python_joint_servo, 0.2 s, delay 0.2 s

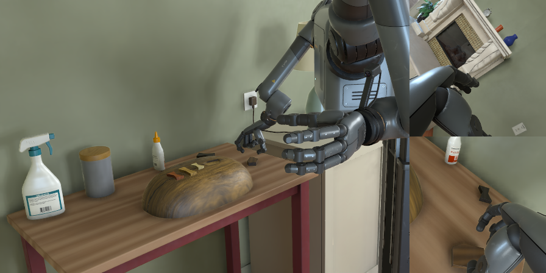R joints -42 97 -9 109 -163 16 -75, 327 -481 38, 7 19 -98, 87 -50 -4, 31, tips 17 14 109, 27 79 111, 6 44 75, -13 40 67. L joints 165 71 86 142 -56 -101 -75, 236 510 421, 100 5 3, 5 -100 7, 96, tips 17 13 122, 29 -106 123, 6 -107 125, -18 -107 121. Torso joints 710. Base. Camera 272 1251 649, 12 -95 -29, -99 -11 -7
right.servo_j([-0.735, 1.701, -0.151, 1.902, -2.840, 0.283, -1.302])
right.gripper.move(0.031)
right.move_thumb(0.017, 0.014, 0.109)
right.move_index(0.027, 0.079, 0.111)
right.move_middle(0.006, 0.044, 0.075)
right.move_ring(-0.013, 0.040, 0.067)
left.servo_j([2.881, 1.237, 1.507, 2.481, -0.982, -1.767, -1.301])
left.gripper.move(0.096)
left.move_thumb(0.017, 0.013, 0.122)
left.move_index(0.029, -0.106, 0.123)
left.move_middle(0.006, -0.107, 0.125)
left.move_ring(-0.018, -0.107, 0.121)
torso.move(0.710)
base.move(0.000, 0.000, 0.000)

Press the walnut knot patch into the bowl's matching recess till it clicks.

right.servo_j([-0.770, 1.693, -0.156, 1.841, -2.880, 0.144, -1.384])
right.move_thumb(0.017, 0.013, 0.110)
right.move_middle(0.006, 0.043, 0.074)
right.move_ring(-0.013, 0.040, 0.066)
left.servo_j([2.881, 1.234, 1.505, 2.481, -0.983, -1.766, -1.298])
